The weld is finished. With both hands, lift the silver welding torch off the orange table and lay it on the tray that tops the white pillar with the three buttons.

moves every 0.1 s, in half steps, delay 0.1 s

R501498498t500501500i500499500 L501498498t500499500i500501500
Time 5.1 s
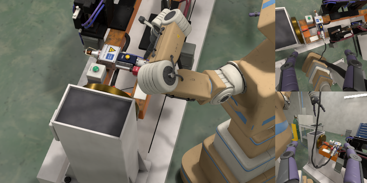C558 R613839538404507474474499597126t500426646i500574647e733838537 L506813503488590542551470580126t500575646i500426647e506752418

R494500499t500512500i500488500 L496504500504500502500t500488500i500512500
R480502502499500497500 L485514504508502501500i500512500
R458508506499502493500t500510499i500490499 L466532507514506502500t500492500i500505500
R437514510499502491500t500507499i500490499 L450552511523506503500t500493502i500512503
R422516510500502489500t500506500i500489500 L437566514530506506500t500501500i500502500
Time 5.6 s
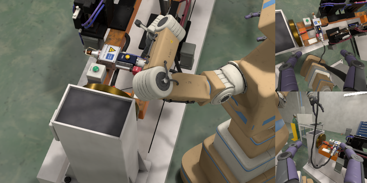C558 R606841540404510475475500597104t500439646i500560647e728843541 L500818505488586549554464576109t500563646i500437647e501757417

R415516511498502488500t500505500i500488500 L432572516533506510500t500501499i500501499
R415518511500502489500t500506500i500488500 L434572522533502514500t500501499i500500499
R415518511503502488500t500507500i500488500 L439570535531498518500t500483501i500524500e468710508
R412518512505504489500t500508500i500488500 L444570548529490519500t500498500i500502500e491668520
R413518515505506489500t500508500i500488500 L448568556520484519500t500503499i500493499e502596520
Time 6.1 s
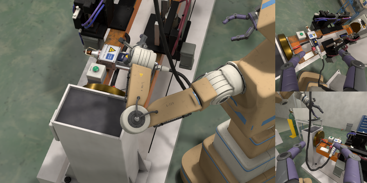C558 R581847543405519476476502597076t500449646i500542647e701855552 L482838513482566573560449561085t500553647i500452648e487802412

R423516512505508489500t500508500i500495500 L455556555510480517500e499570543
R431514509505510489500t500508500i500495500 L465544557504478515500
R439512506503510488500t500509500 L475534559499480513500t500501500
R431514507504514486500t500502500i500495499 L476534570490478513500
R421516512505518483500t500511498i500481495 L475536587484476513500e506540648
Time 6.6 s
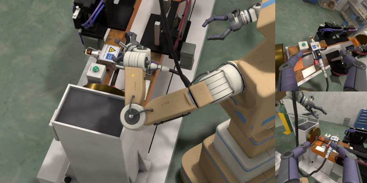C558 R560852546406530484483500599053t500462646i500532647e677856556 L469852529461560570555454570104t500561646i500440647e487825427

R414516513505518483500t500502500i500499500 L481532599478474510500e510504663
R412518512505518485500t500513498i500488497 L488526604475474509500e525484670
R417518510505520489500t500500501i500510502 L496518601473476506500
R418518508506518492500 L506514596472476503500
R427516508505516493500i500510502 L512506579477478503500
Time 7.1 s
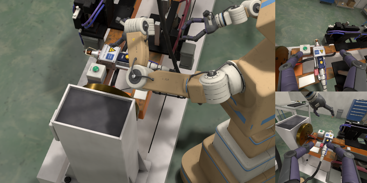C558 R533859550410543501500496600042t500469646i500528646e649852552 L464863559444571541538478590104t500561646i500440647e496824477

R440514509504514495500e443476486 L513500560481482505500
R456510505503510497500 L511496540485486504500
R474504504 L510494522490490502500
R488500502502504501500 L507492509
L504494500499498502500
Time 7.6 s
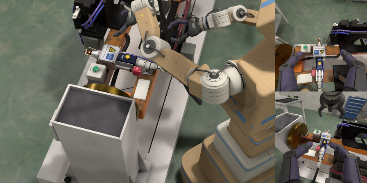C558 R522861551411546509506494600047t500468646i500532646e639848549 L466863569439575525528490596104t500561646i500440647e506816494

R503498499
hold
hold
hold
hold
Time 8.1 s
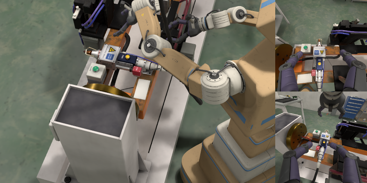C558 R521861552411546510507493600047t500468646i500532646e639848549 L466863569438574525527491596104t500561646i500440647e507816494

R505496498 L507492494
R505494498
hold
hold
hold
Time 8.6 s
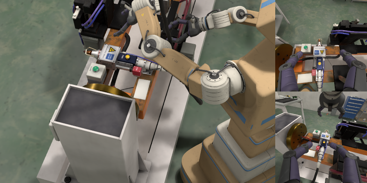C558 R522861552411546510507493600047t500468646i500532646e639848549 L466863568438574525527491596104t500561646i500440647e507816494

hold
hold
hold
hold
hold
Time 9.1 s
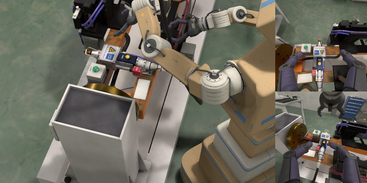C558 R522861552411546510507493600047t500468646i500532646e639848549 L466863569438574525527491596104t500561646i500440647e507816494

hold
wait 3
R504498500
R504506500e497506501 L505504498e501502503
R503516499e497516501 L505514498e500508504
R503524499e497526501 L503524497e500518504
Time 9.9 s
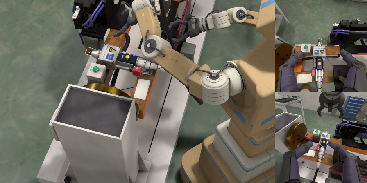C558 R522863552412546510507493600047t500468646i500532646e639848549 L467864569438574525527490596104t500561646i500440647e507816494

R503532499e497534501 L504532495e500526504
R503540497e497540501 L504540495e500530504
R503550497e500544500 L503550497e500536504
R503544499e500542500 L503544497e500536504
R504538500e497540501 L503536497e500536504
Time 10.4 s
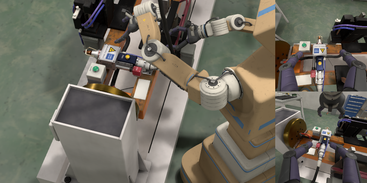C558 R522875551412546510507493600047t500468646i500532646e639859549 L466876568438574525527491596104t500561646i500440647e507824495

R504536500e497540501 L505536498e500536504
R503538499e497540501 L505536498e502536505
R503538499e497538503 L503536497e500536504
R503536499498500499500e497538503 L503534497e500534504
R503538499e497540501 L505538498e500536504
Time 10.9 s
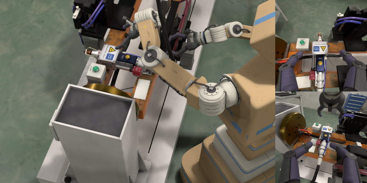C558 R522886552412546510507493600047t500468646i500532646e639870549 L466887568438574525527491596104t500561646i500440647e506834495

R503536499e497540501 L505536498e500536504
R503536499e499540502 L503536497e500536504
R503536497e498540504 L503534497e500536504
R503536499e498540504 L503534497e500536504
R503538499e498542504 L503538497e500538504
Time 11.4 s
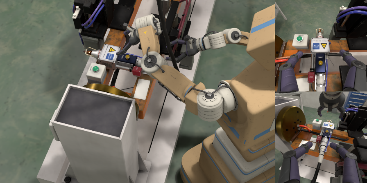C558 R522898551412546509507494600047t500468646i500532646e639884549 L467900568438574525527490596104t500561646i500440647e505847496

R503540499e499544502 L503540497e500540504
R504538500e499542502 L503536497e499538506
R503534499e498540504 L503532499e499536506
R503536499e498542504 L503536497e499538506
R503538499e498544504 L503538497e498538506
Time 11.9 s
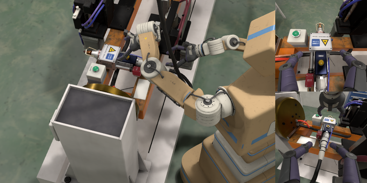C558 R522909551412546509507494600047t500468646i500532646e639896550 L467911568438574525527491596104t500561646i500440647e504857497

R503536499e498544504 L503534497e498536506
R503528499e496540505 L503526499e498532506
R503518499e496532505 L503518497e499524506
R503508499e497516503 L503508497e500510504
R503500499501500503500 Le503502503
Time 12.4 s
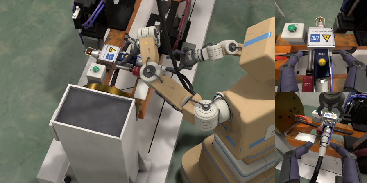C558 R522917552412546509507494600047t500468646i500532646e638905551 L467918568438574525527491596104t500561646i500440647e503864498

hold
R503500499500500500500
hold
hold
R503512503 L501514498
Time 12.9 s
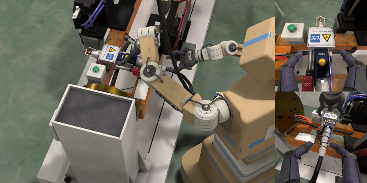C558 R522917551411545509507494600047t500468646i500532646e638906551 L467918568438574525527491596104t500561646i500440647e503865498

R501528507 L498534499
R499542508 L494548499500502500500
R499548508500502500500 L494554499
R498548506 L496556498
R497542503 L498550499
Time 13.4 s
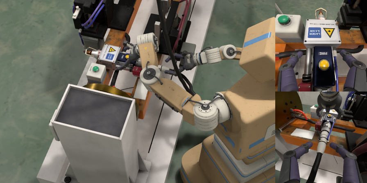C558 R521927554412546510508494599047t500468646i500532646e640908550 L465930569438575525528491596104t500561646i500440647e503870497

R497530501 L498536499
R500518500 L501522498502502501500
R501508498 L503508499
hold
hold
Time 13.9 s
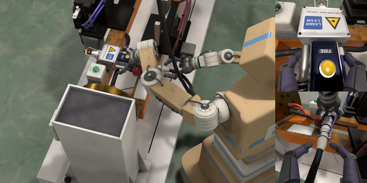C558 R520934554412546510508494599047t500468646i500532646e640909548 L464938569438574526528490595104t500561646i500440647e503874496

hold
Rt500505500i500495500 Lt500494500i500504500
hold
Rt500505500i500495500 Li500504500
Rt500505500i500495500 Li500504500
Rt500505500i500495500 Li500504500
Rt500505500i500495500 Lt500499500i500504500
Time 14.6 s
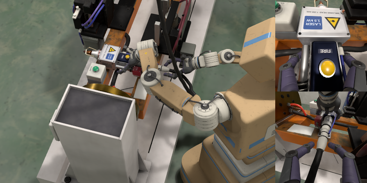C558 R520934554412546510508494599035t500474646i500526646e640909548 L464938569438574526528490595094t500555646i500444647e503874496

Rt500505500i500495500 Lt500497500i500504500
Rt500505500i500495500 Lt500497500i500504500
Rt500505500i500501500 Lt500497500i500504500
Rt500504499i500493498 Lt500497500i500505500
Rt500514494i500477491 Lt500497500i500505500
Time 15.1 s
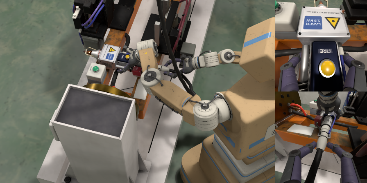C558 R520934554412546510508494599025t500481646i500522647e640909548 L464938569438574526528490595085t500552646i500450647e503874496

Rt500523488i500463481 Lt500497500i500505500
Rt500527485i500459477 Lt500497500i500505500
Rt500528485i500459476 Lt500497500i500505500
Rt500529484i500457474 Lt500497500i500505500
Lt500497500i500505500
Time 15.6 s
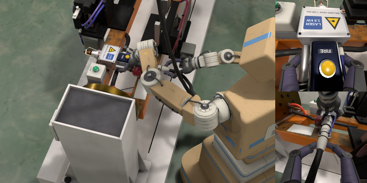C558 R520934554412546510508494599020t500483645i500520646e640909547 L464938569438574526528490595073t500547646i500458647e503874496

Lt500497500i500500499
Lt500497500i500499500
Lt500494500i500510499
Lt500482497i500530493
Lt500470493i500546484
Lt500469492i500545483
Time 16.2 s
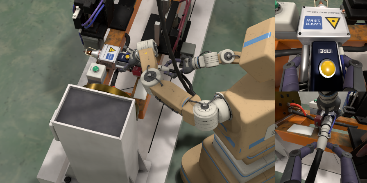C558 R520934554412546510508494599020t500483645i500520646e640909547 L464938569438574526528491595058t500540646i500465644e503874496

Lt500469492i500540487
Lt500470492i500538488
hold
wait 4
R504494500
hold
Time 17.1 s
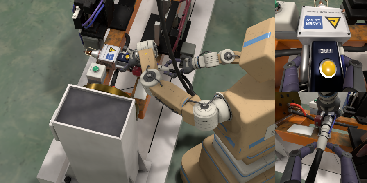C558 R520934554412546510508494599020t500483645i500520646e640909547 L464938569438574526529490595054t500539645i500468643e503874495

hold
L503494497
R503494497
R503488497e497488507 L503488497i500537489
R503478497e497480507 L503478497e509478510
R504468500e498470504 L503466499e510466511
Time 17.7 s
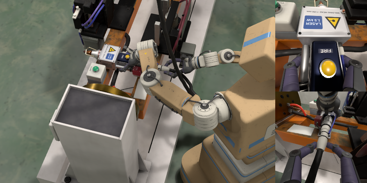C558 R520933554412546510508494599020t500483645i500520646e640909548 L464938569438574526529490595055t500539645i500468643e503874495

R505462498e498460499 L505452498e513458510
R505454498e496454498 L505436498i500539487e512448507
R508450497e496454498 L505424498e509442508
R508454497e496454498 L509418495e508440508
R505456498e496452498 L508422497e508442506
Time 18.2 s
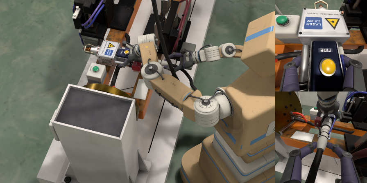C558 R520921554412545510508494599020t500483645i500520646e640899548 L464928569438574526529491595055t500539645i500468643e505863496

R504458500e494452498 L507434499e512448507
R504456500e494452498 L506444496e512452507
R503458497e494452498 L506442496e510450507
R503460497e494452498 L506442496e512452507
R505456498e496452498 L508440497e512450507
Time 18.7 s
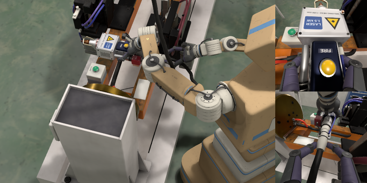C558 R520910554412546510508494599020t500483645i500520646e640887548 L464915569438574526529490595055t500539645i500467643e506850496

R505454498e496452500 L509438495e510448507
R505456498e494454499 L506438496e510450507
R503458497e494454498 L506442496e512454507
R503458497e494454498 L507442494e512454507
R505460498e494454499 L507444494e512454507
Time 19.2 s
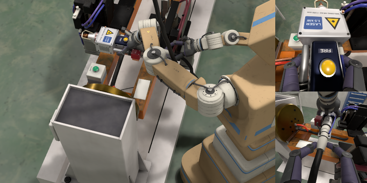C558 R520899554412546510508494599020t500483645i500520646e640875547 L464904569438574526529490595055t500539645i500467643e507838496

R505458498e494454499 L508442497e513452510
R505456498e494454499 L508440497e511452509
R505456498e494454499 L506438496e511452509
R503460497e494454499 L507442494e511454509
R503460497e492454499 L507446494e511456509
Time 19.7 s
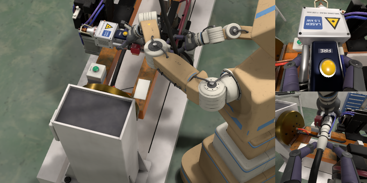C558 R520887554412546510508494599020t500483645i500520646e640862547 L464892569438574526529490595055t500539645i500467643e508824497

R505460498e494456498 L507446494e513456510
R505456498e494454499 L507440494e513452510
R505456498e494454499 L508438497e511452509
R505458498e494454499 L508444497e513456510
R506468496e493456497 L507454494e515460511
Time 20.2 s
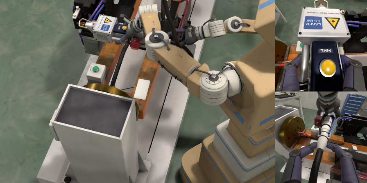C558 R520877554412546510508494599020t500483645i500520646e640851546 L464882569438574526529490595055t500539645i500467643e509813497

R503478497e493464497 L507462494e513468510
R505488498e492480499 L507470494
hold
R505494498
hold
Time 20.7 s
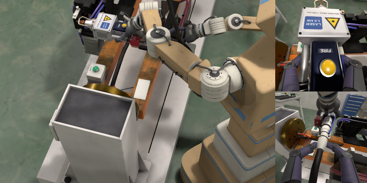C558 R520874554412546510508494599020t500483645i500520646e640847546 L464880569438574526529490595055t500539645i500468643e510810497

hold
hold
hold
hold
Re493482517
Re492470529
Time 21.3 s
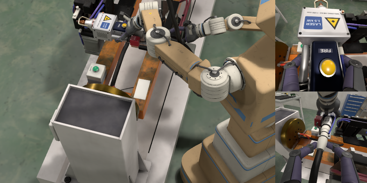C558 R520874554412546510508494599020t500483645i500520646e640847546 L464879569438574526529490595055t500539645i500467643e510810497

R505494498e491466531
R505494493e492470523 L508478491
R507492488500496500500e494482513 L509476480499496497500
R510490476500494500500e498494504 L510474463499494497500
R513488460500490500500 L512472442498492499500
